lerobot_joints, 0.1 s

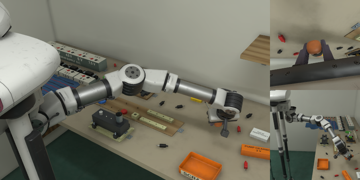R joints 27 95 116 51 101 86 -112, 779 -447 63, 46 31 -83, -55 84 1, 31. Torso joints 642. Camera -229 -677 892, 72 44 -55, 49 -87 -6
{"j1.pos": 27.0, "j2.pos": 95.1, "j3.pos": 116.2, "j4.pos": 50.8, "j5.pos": 100.7, "j6.pos": 85.8, "j7.pos": -112.3, "grip.pos": 28, "t1.pos": 642.0}

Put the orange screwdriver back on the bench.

{"j1.pos": 29.3, "j2.pos": 91.9, "j3.pos": 117.6, "j4.pos": 46.9, "j5.pos": 102.3, "j6.pos": 84.3, "j7.pos": -112.5, "grip.pos": 25, "t1.pos": 642.1}
